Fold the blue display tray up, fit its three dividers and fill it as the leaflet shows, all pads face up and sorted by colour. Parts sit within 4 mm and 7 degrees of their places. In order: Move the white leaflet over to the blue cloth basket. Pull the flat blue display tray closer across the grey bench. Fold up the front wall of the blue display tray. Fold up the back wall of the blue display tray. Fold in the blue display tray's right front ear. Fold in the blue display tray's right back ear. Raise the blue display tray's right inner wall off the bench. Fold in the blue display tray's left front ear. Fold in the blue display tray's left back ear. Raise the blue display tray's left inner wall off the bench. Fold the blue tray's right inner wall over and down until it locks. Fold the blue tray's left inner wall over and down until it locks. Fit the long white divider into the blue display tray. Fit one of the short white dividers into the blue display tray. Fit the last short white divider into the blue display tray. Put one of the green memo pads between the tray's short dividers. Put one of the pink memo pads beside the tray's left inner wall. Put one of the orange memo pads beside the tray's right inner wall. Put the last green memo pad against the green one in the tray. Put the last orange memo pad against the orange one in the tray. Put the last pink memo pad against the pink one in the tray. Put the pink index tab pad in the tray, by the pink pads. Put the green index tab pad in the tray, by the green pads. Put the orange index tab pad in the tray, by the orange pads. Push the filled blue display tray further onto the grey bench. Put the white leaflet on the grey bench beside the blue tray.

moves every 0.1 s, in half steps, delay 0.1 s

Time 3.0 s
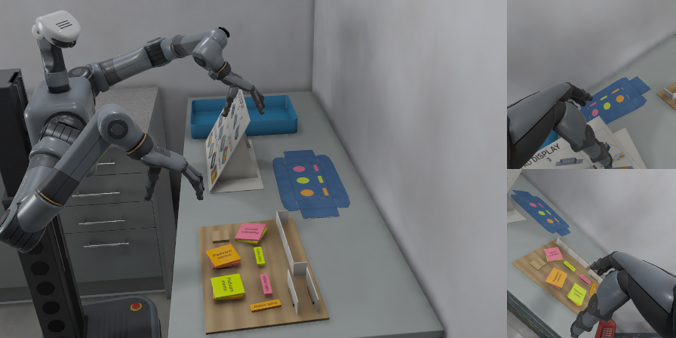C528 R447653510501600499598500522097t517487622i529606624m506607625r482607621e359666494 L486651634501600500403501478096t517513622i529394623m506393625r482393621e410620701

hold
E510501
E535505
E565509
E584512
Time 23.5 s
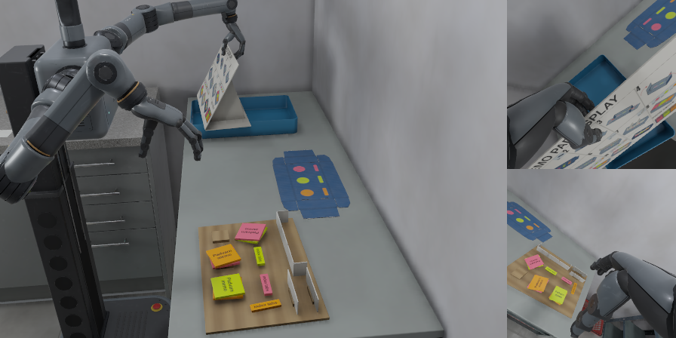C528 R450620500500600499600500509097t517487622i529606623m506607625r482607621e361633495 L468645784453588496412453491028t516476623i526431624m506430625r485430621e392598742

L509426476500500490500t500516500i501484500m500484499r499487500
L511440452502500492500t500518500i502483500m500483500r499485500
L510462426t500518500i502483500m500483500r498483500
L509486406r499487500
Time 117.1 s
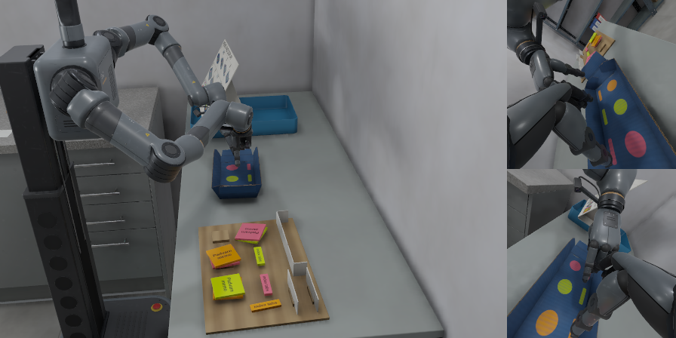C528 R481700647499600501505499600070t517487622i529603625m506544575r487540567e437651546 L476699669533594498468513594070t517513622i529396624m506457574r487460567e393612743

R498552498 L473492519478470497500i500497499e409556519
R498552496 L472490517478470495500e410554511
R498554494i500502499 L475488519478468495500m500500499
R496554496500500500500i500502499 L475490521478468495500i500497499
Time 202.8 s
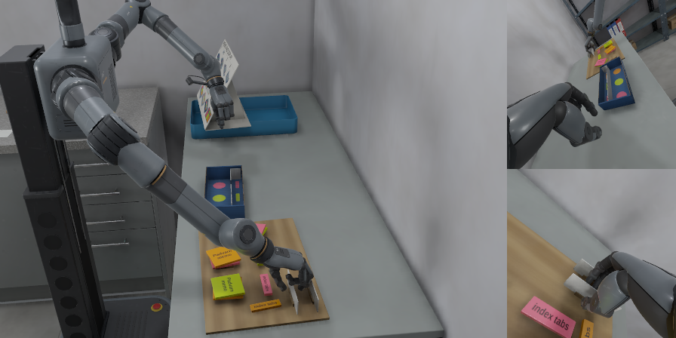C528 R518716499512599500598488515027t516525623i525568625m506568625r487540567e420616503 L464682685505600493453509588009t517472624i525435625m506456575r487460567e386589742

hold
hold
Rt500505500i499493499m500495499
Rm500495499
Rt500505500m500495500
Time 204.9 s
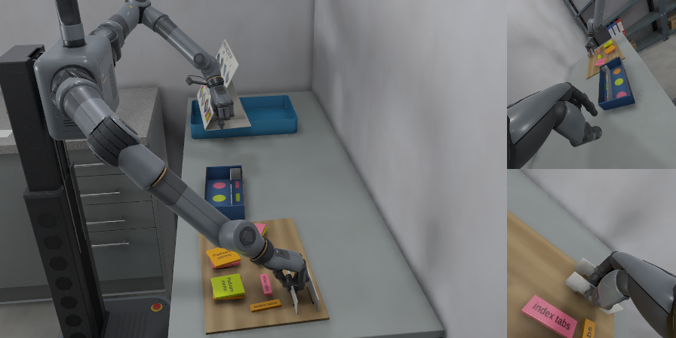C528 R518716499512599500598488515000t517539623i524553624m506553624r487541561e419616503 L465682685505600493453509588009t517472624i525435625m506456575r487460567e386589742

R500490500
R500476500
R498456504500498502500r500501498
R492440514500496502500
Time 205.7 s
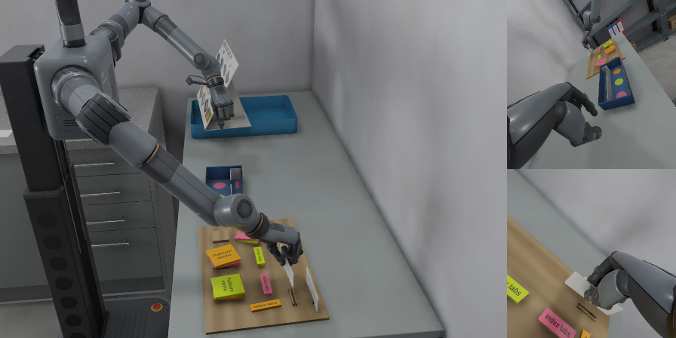C528 R512701512511599502594489533000t517539623i524553624m506553624r487542557e415600501 L464682685505600493453509588009t517472624i525435625m506456575r487460567e386589742

R453490599500462502500
R453496601500460504500
R451502604500460504500
R453502601500462502500
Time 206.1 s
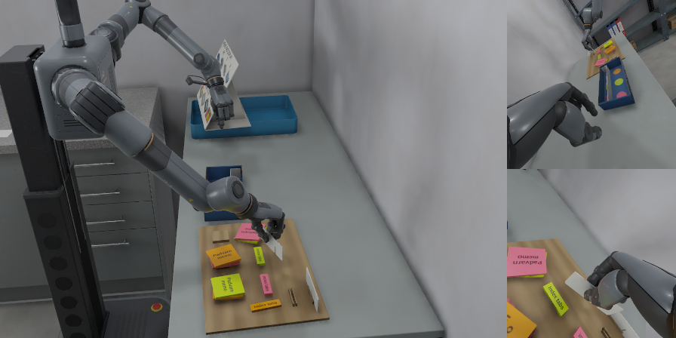C528 R501699534509600504581491558000t517539623i524553624m506553624r486542556e415594502 L464682685505600493453509588009t517472624i525435625m506456575r487460567e386589742

R453502601500462502500
R453502599500462502500
R453502599500462502500
R455502599500462502500
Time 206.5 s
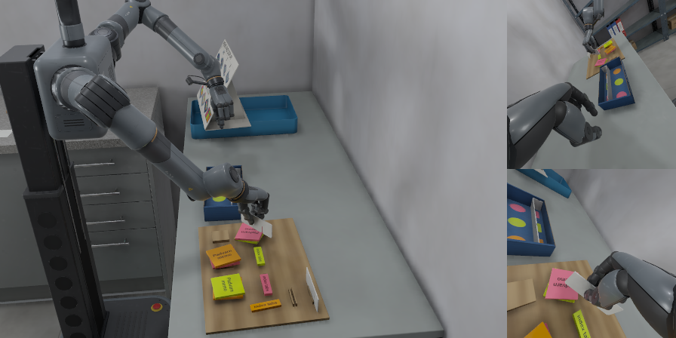C528 R491700556507600505561492579000t517539623i524553624m506553624r486542556e418592504 L464682685505600493453509588009t517472624i525435625m506456575r487460567e386589742

R455500599498462502500
R453500599498462502500
R453500599500462502500
R455502597500462502500
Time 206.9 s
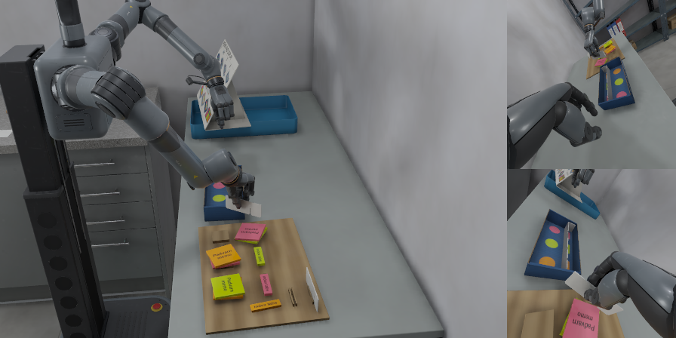C528 R480700578504600506536493593000t517539623i524553624m506553624r486542556e427589511 L465682685505600493453509588009t517472624i525435625m506456575r487460567e386589742

R459502591498464502500
R461504585500468500500
R462504581500470500500
R462506579500470500500
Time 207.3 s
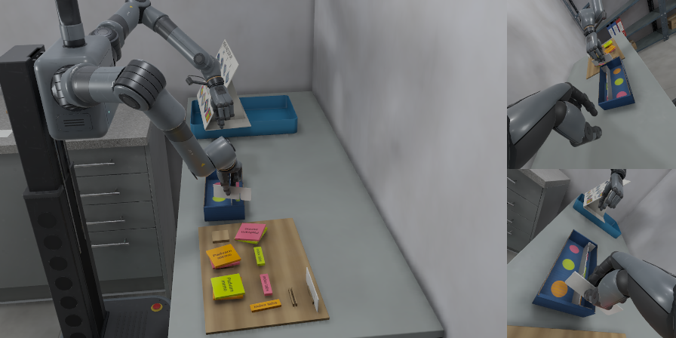C528 R471701597502600505511494599000t517539623i524553624m506553624r486542556e436589521 L465683685505600493453509588009t517472624i525435625m506456575r487460567e386589742

R466504571500472500500
R472504557500478502500
R483502539500486500500
R492500516500494500500
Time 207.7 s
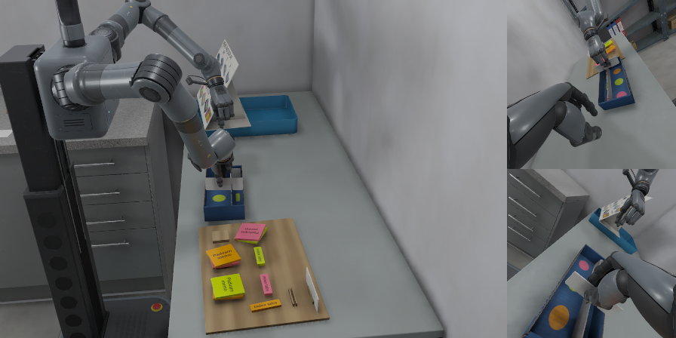C528 R465702610501600505494495600000t517539623i524553624m506553624r486542556e443589531 L465683685505600493453509588009t517472624i525435625m506456575r487460567e386589742

R498500502
hold
hold
R502504500504496500500
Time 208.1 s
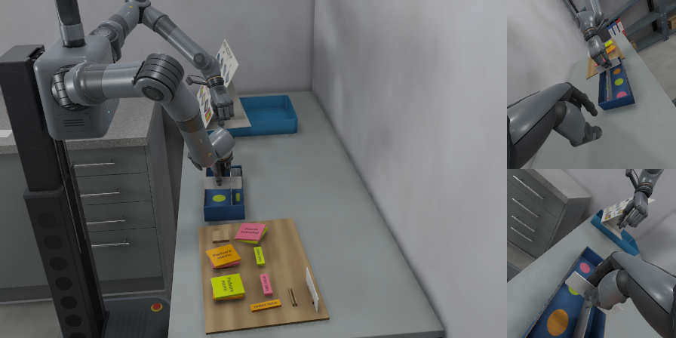C528 R465702610500600505494495600000t517539623i524553624m506553624r486542556e443589531 L464682685505600493453509588009t517472624i525435625m506456575r487460567e386589742

R502510500508494498500
R500514498508494498500
R500516496
R500514498502498500500
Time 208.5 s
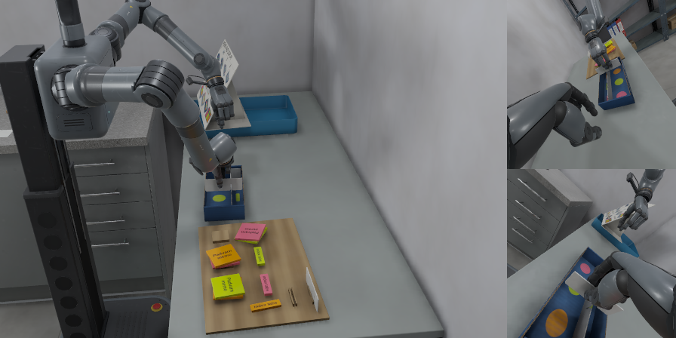C528 R465705610501600510490490599000t517539623i524553624m506553624r486542556e443593529 L465682685505600493453509588009t517472624i525435625m506456575r487460567e386589742

R500514500
R498516500
R500518500
R500520500
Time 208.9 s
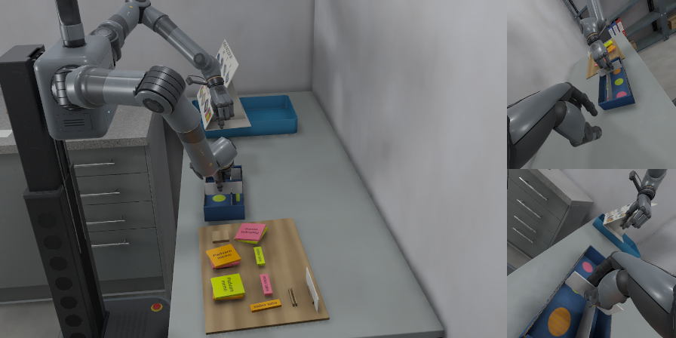C528 R465708610501599510489490599000t517539623i524553624m506553624r486542556e444597529 L465683685505600493453509588009t517472624i525435625m506456575r487460567e386589742

R500522500
R500524500
R498524498
R498522500
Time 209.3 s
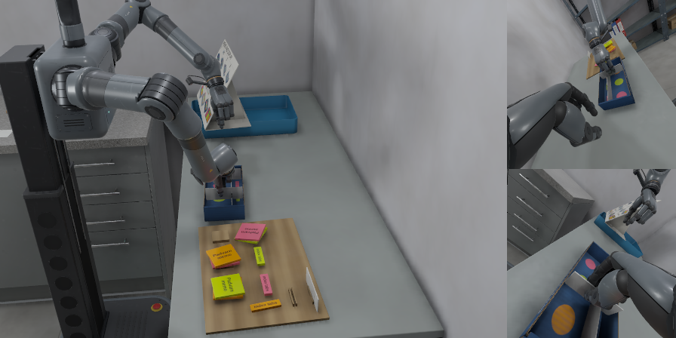C528 R465713610501599510489490599000t517539623i524553624m506553624r486542556e444601530 L465682685505600493453509588009t517472624i525435625m506456575r487460567e386589742

R500520500
R500518498
R500512500
R500506500
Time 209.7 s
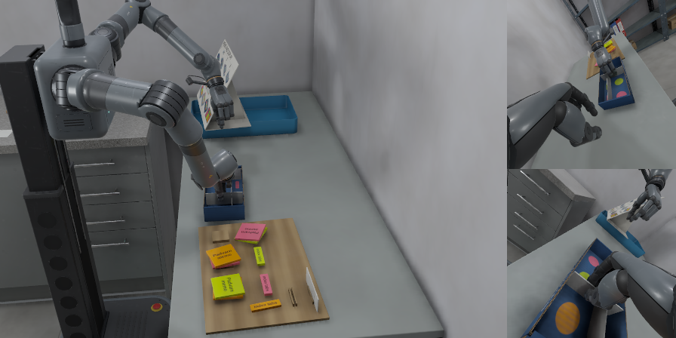C528 R465717610501599510489490599000t517539623i524553624m506553624r486542556e445605530 L465682685505600493453509588009t517472624i525435625m506456575r487460567e386589742

R500502500
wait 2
Rt501507498i500496499m500497499
Rt499500500i500499500m500499500
Rt500499500i500501500m500501500
Rt500499500i500502500m500502500
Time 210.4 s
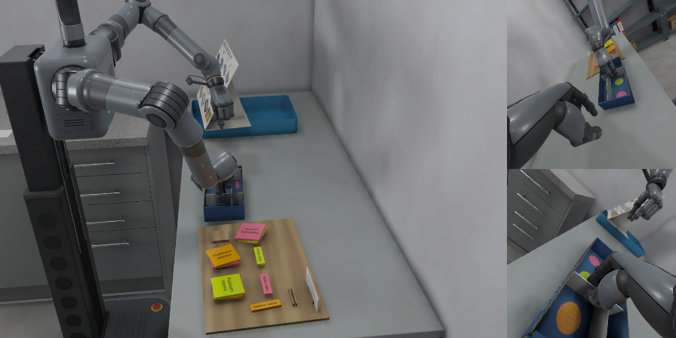C528 R465717610501599510489490599000t516538623i524554625m506553625r486542556e445605530 L465682685505600493453509588009t517472624i525435625m506456575r487460567e386589742

Rt500499500i500503500m500503500
Rt500498500i500503500m500503500
Rt500493500i501507500m500507500r500499504
Rt500495500m500507500r500498506
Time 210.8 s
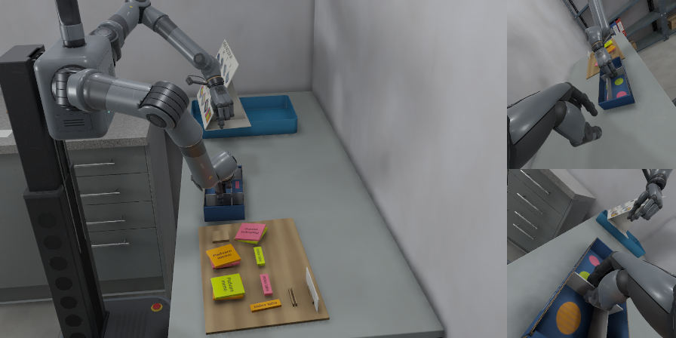C528 R465717610501599510489490599005t516536623i524557625m506557625r486542556e445605530 L465682685505600493453509588009t517472624i525435625m506456575r487460567e386589742

Rt500496500r500498507
Rr500499506
Ri500501500r500500504
Rr500500503
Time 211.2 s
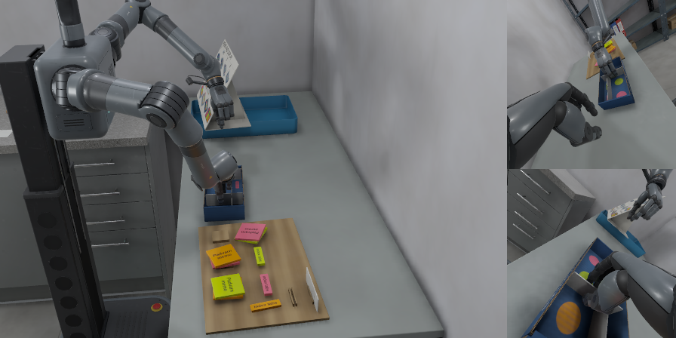C528 R465717610501599510489490599015t516531623i525562625m506563625r487540564e445605530 L465682685505600493453509588009t517472624i525435625m506456575r487460567e386589742

hold
hold
R500488500t501494500i500505500m500505500
R500474500
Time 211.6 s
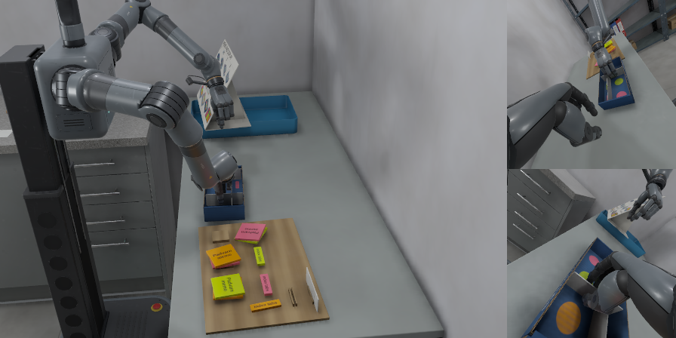C528 R465716610501599510489490599018t516530623i525564625m506564625r487540567e444604530 L465683685505600493453509588009t517472624i525435625m506456575r487460567e386589742

R500456500
R502442494500502500500t500498500
R515442472500512500500
R532452445500522500500
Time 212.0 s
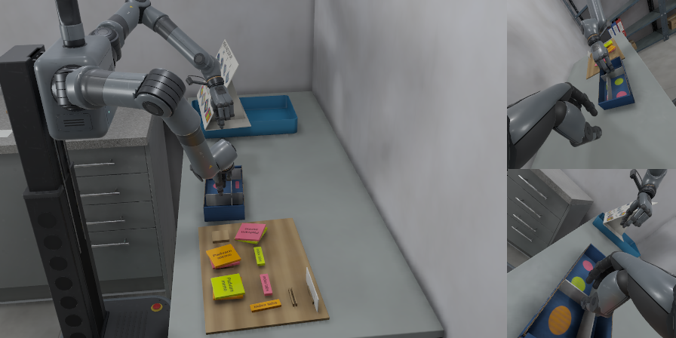C528 R467705608502599510493490599026t517525623i525568625m506568625r487540567e442595527 L465683685505600493453509588009t517472624i525435625m506456575r487460567e386589742

R544470423500530500500
R551486410500534502500
R555494406502536502500
R557496406500538500500
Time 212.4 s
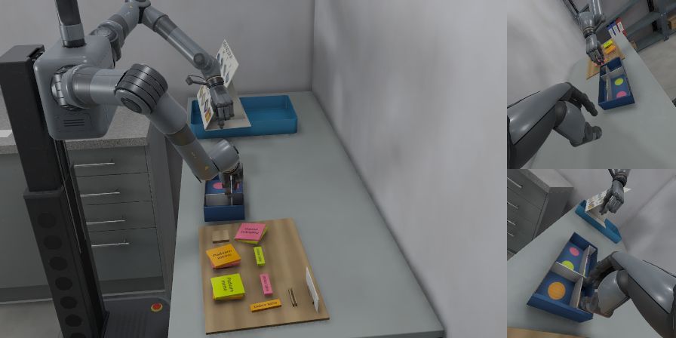C528 R478701589504599510518489598027t517525623i525568625m506568625r487540567e433591516 L464682685505600493453509588009t517472624i525435625m506456575r487460567e386589742

R555498404500538500500e465498467
R555498404500536500500
R555498406500536500500
R555500406498538500500
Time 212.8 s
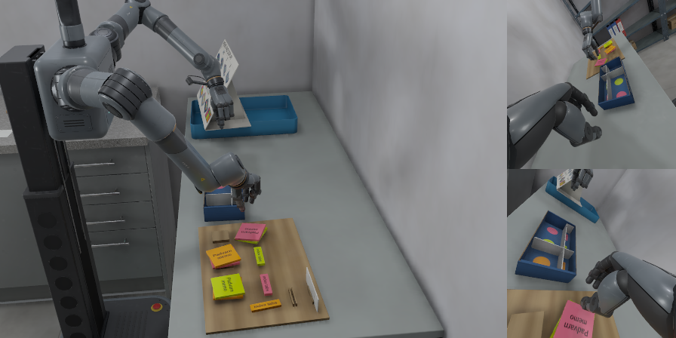C528 R490700568506599509545489589027t517525623i525568625m506568625r487540567e426591510 L464682685505600493453509588009t517472624i525435625m506456575r487460567e385589742

R555500406500538498500
R555500406500538498500
R553500406500538500500
R555500406500536500500
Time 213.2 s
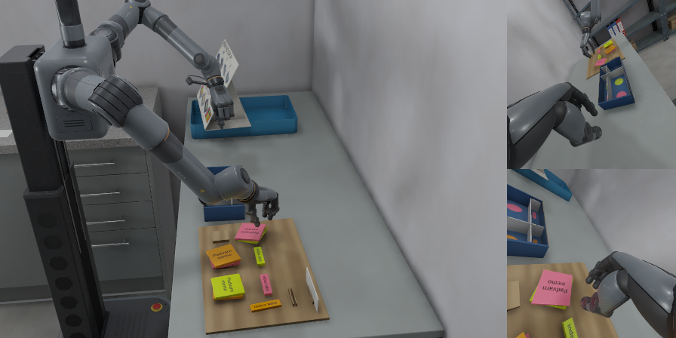C528 R503700547508599507569489572027t517525623i525568625m506568625r487540567e422594507 L464682685505600493453509588009t517472624i525435625m506456575r487460567e385589742

R555500406498536498500
R555500406498538498500
R553502408500536500500
R551504412500534500500
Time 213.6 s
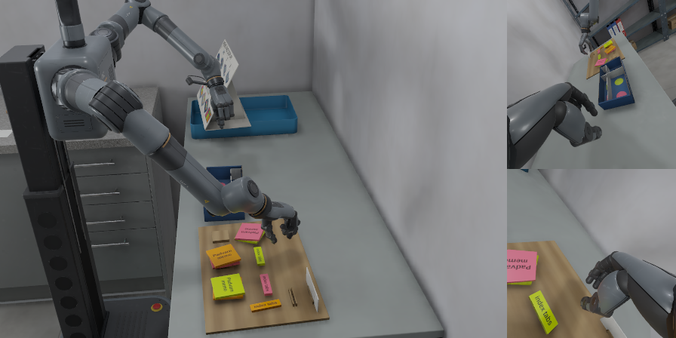C528 R515701526510599505586489550027t517525623i525568625m506568625r487540567e424597507 L464682685505600493453509588009t517472624i525435625m506456575r487460567e385589742

R550510418500532498500
R546514425500530498500
R544516427498530498500
R542516431498528498500
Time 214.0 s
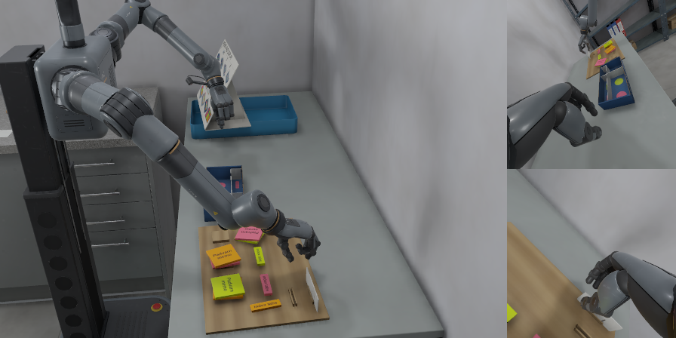C528 R525704509511599502595489529027t517525623i525568625m506568625r487540567e429604510 L465682685505600493453509588009t517472624i525435625m506456575r487460567e385589742

R532512447498522500500
R521508465500514500500e510528510 Le502500500
R512504484500508498500e500520500
hold
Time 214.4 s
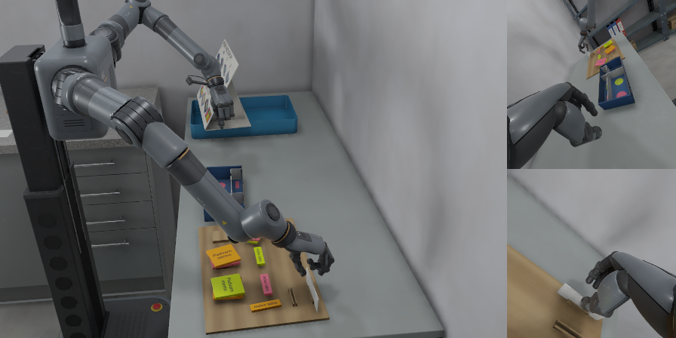C528 R530706500512599501598488517027t517525623i525568625m506568625r487540567e432609513 L465683685505600493453509588009t517472624i525435625m506456575r487460567e386589742

R500500500
hold
R500502502
R498518502
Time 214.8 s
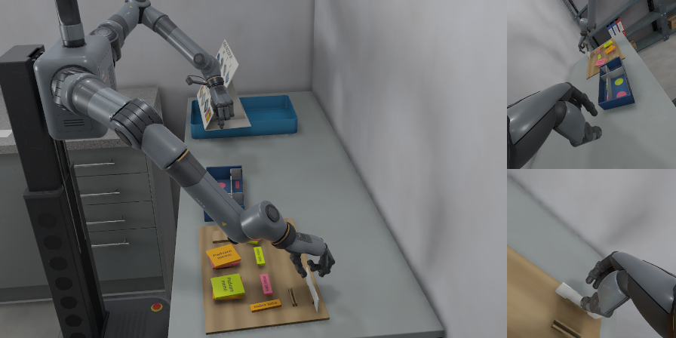C528 R530706500512599501598488517027t517525623i525568625m506568625r487540567e431609513 L465682685505600493453509588009t517472624i525435625m506456575r487460567e386589742

R498534502500502500500
R498538502
R498530502
R500526500
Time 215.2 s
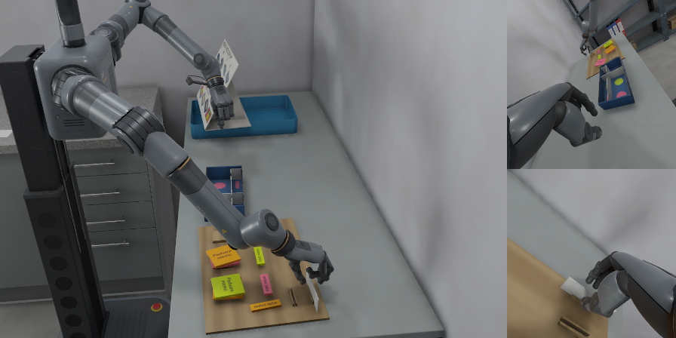C528 R530713501512599501598488516027t517525623i525568625m506568625r487540567e432615513 L465682685505600493453509588009t517472624i525435625m506456575r487460567e386589742

R500522500
R500514500
hold
hold
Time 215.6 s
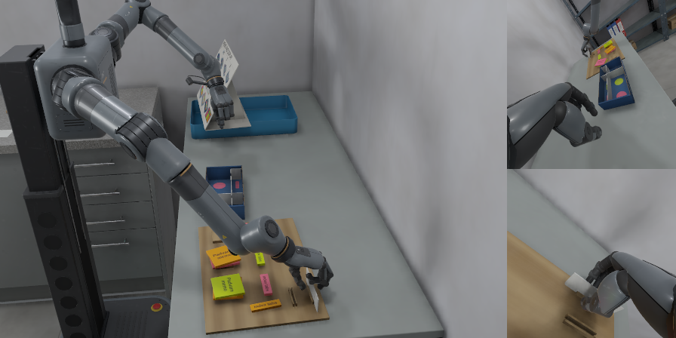C528 R530716501512599501598488516027t517525623i525568625m506568625r487540567e432619515 L465682685505600493453509588009t517472624i525435625m506456575r487460567e386589742

hold
Rt500505500i500495500m500495500
hold
Rt500505500i500495500m500495500
Rt500504500i500495500m500495500
Rt500504500i500495500m500495500
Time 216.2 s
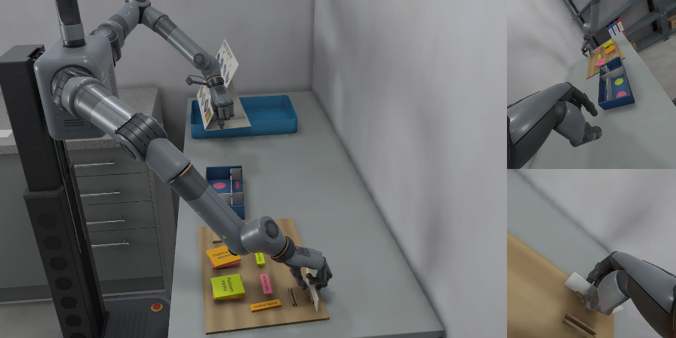C528 R530716501512599501598488516016t517530623i525563625m506563625r487540567e432619515 L465682685505600493453509588009t517472624i525435625m506456575r487460567e386589742

Rt500504500i499495500m500495500
Rt500504500i499494500m500495500
Rt500504500i499494500m500495500
Rt500504500i499494500m500494500
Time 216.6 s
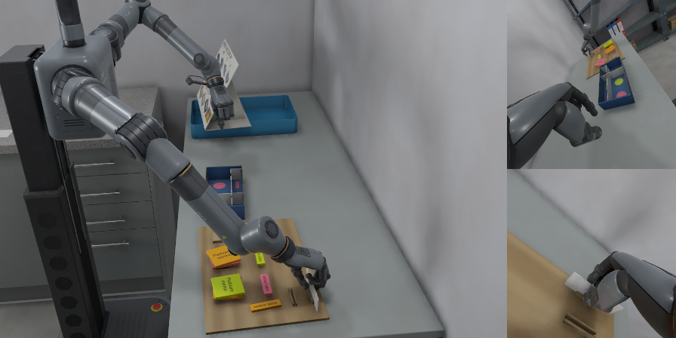C528 R530716501512599501598488516005t517535624i524556625m506556625r487540567e432619515 L465682685505600493453509588009t517472624i525435625m506456575r487460567e386589742

Rt500504500
Rt500501500m500499500
Rt500506498i500496498m500498498r500500499
Rt501512496i499493497m500495497r500500497
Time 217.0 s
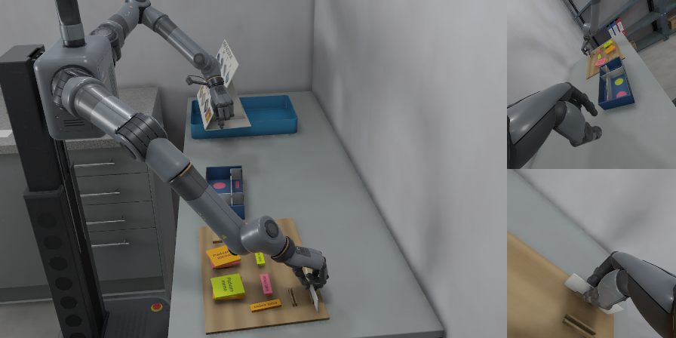C528 R530716501512599501598488516000t517537624i524552625m506553625r487540567e432619515 L464682685505600493453509588009t517472624i525435625m506456575r487460567e386589742

Rt502516494i499492496m500493496
Rr500500497
R500490500i499491497m500493497r500500497
R500474500r500500497
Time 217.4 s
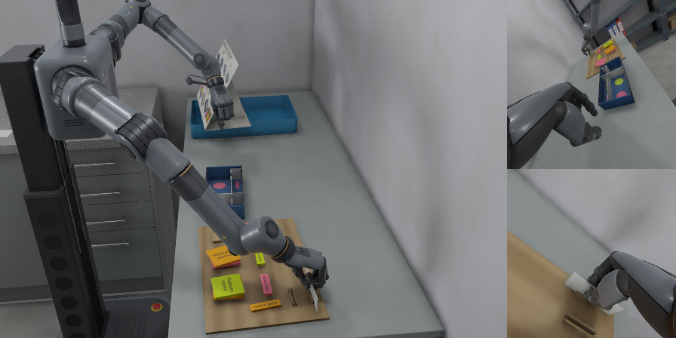C528 R530716501512599501598488516000t517539623i524552625m506552624r487540563e432618514 L465682685505600493453509588009t517472624i525435625m506456575r487460567e386589742

R496454506r500500497
R492440516500496502500
R481442537500488502500r500501497
R464460567500478502500
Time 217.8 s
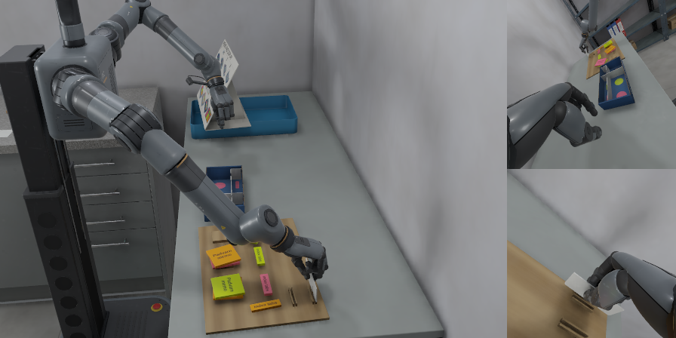C528 R529706503512599500598489518000t517538623i524552625m506552624r487540560e429607510 L465682685505600493453509588009t517472624i525435625m506456575r487460567e386589742

R455476591500470502500
R451484598500466502500r500501499
R451490598500466502500
R451494600502466502500
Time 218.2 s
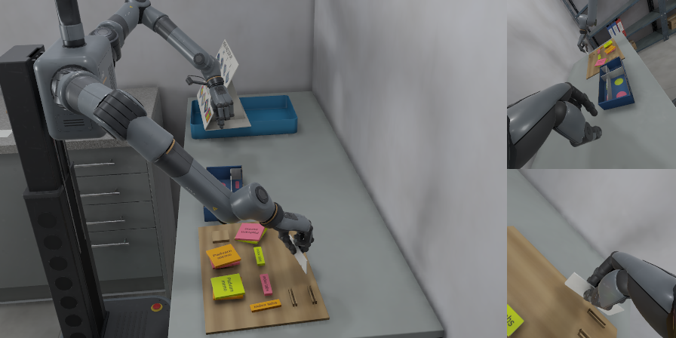C528 R519700522511599502591489539000t517538623i524552625m506552624r487542557e422600505 L464682685505600493453509588009t517472624i525435625m506456575r487460567e386589742

R451498600502466502500r500501499
R451500600500466502500
R449502600500468502500
R449502600500468502500
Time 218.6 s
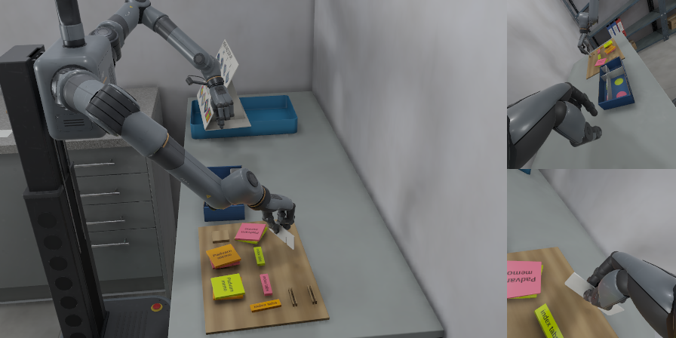C528 R508699544509600504579490561000t517538623i524552625m506552624r486543556e421597505 L465682685505600493453509588009t517472624i525435625m506456575r487460567e386589742

R451502598500466502500
R451502598500466502500
R451500598500468502500
R451500598500468502500
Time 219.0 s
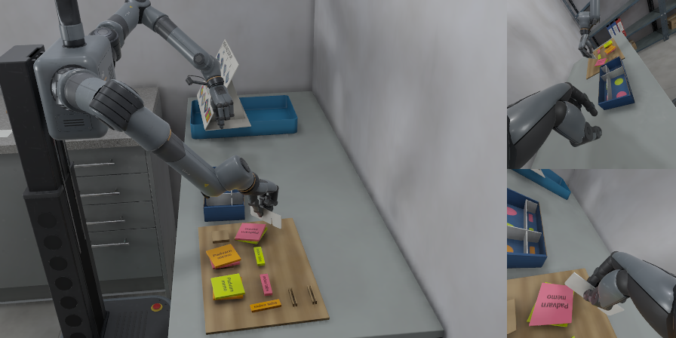C528 R497700566507600506561491579000t517538623i524552625m506552624r486543556e425595508 L465682685505600493453509588009t517472624i525435625m506456575r487460567e386589742

R451500598500466502500
R453500597500466502500
R453500599500468502500
R451502598500468502500
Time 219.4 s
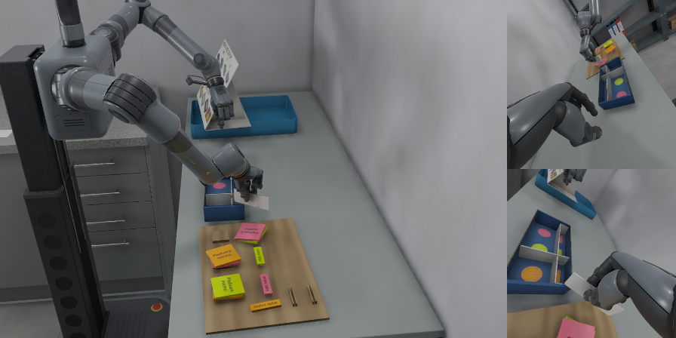C528 R487700587504600507539492592000t517538623i524552625m506552624r486543556e433594515 L464682685505600493453509588009t517472624i525435625m506456575r487460567e386589742

R453500595500468500500
R455500591500470500500
R457502587500470500500
R458504581500472500500
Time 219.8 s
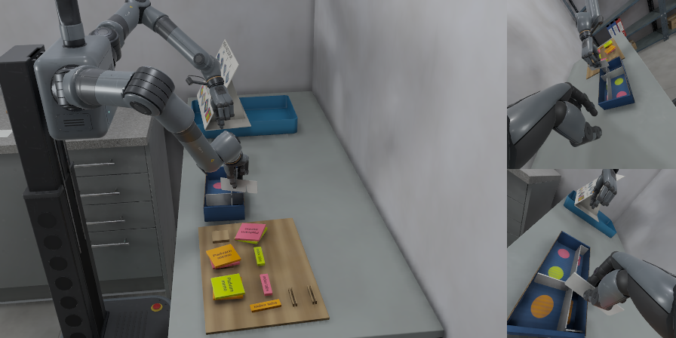C528 R476700608502600507516493598000t517538623i524552625m506552624r486543556e441594527 L465682685505600493453509588009t517472624i525435625m506456575r487460567e386589742

R460504579500474500500
R460504577500474502500
R466504569500476502500
R474504557500482500500
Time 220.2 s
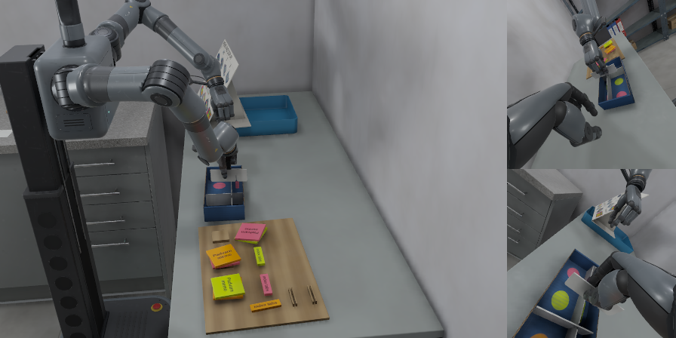C528 R467701626500600507496493600000t517538623i524552625m506552624r486543556e448593541 L465682685505600493453509588009t517472624i525435625m506456575r487460567e386589742

R481502539500488500500
R490500516
hold
hold
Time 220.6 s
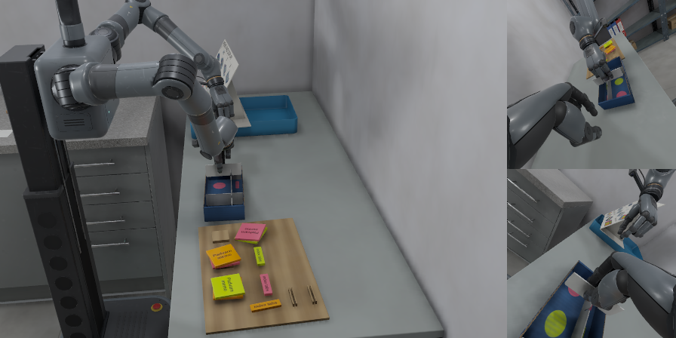C528 R464702633500600506488494599000t517538623i524552625m506552624r486543556e450594545 L465683685505600493453509588009t517472624i525435625m506456575r487460567e386589742

hold
R502508498504502502500
R504516498508502504500
R502520496
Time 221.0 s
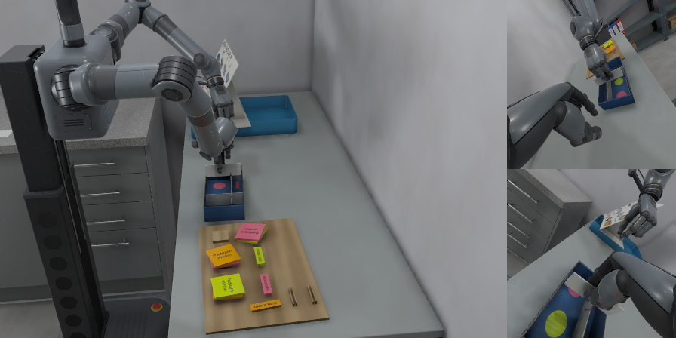C528 R464703632499600509489491599000t517538623i524552625m506552624r486543556e450597543 L464682685505600493453509588009t517472624i525435625m506456575r487460567e386589742

R500518496
R500516500
R500518500
R500520500
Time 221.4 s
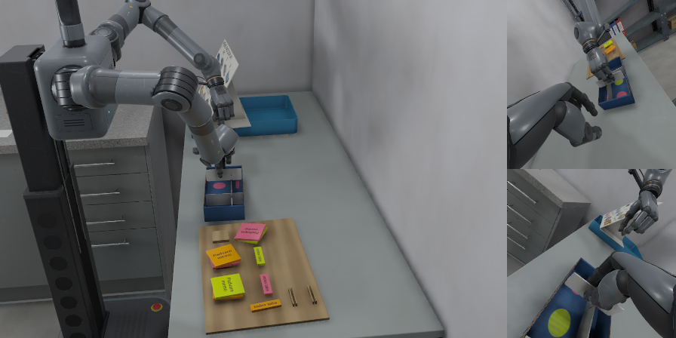C528 R464707632498599510490490599000t517538623i524552625m506552624r486543556e450601543 L465682685505600493453509588009t517472624i525435625m506456575r487460567e386589742

R498522500
R498524500
R500526500
R502524500
